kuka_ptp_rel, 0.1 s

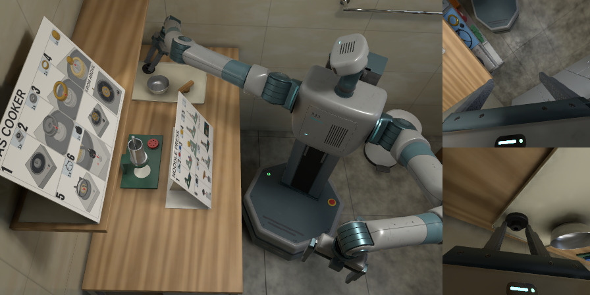R joints 122 87 84 62 108 82 63, -59 -964 35, 46 -35 -82, 61 79 0, 52. L joints 119 28 -101 82 115 -96 53, 646 160 347, 0 0 -100, 0 100 0, 128. Torso joints 656. Base. Camera 1101 -14 1505, -50 -22 -84, -45 89 4

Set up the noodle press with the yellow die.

R: GRIP(24.4)
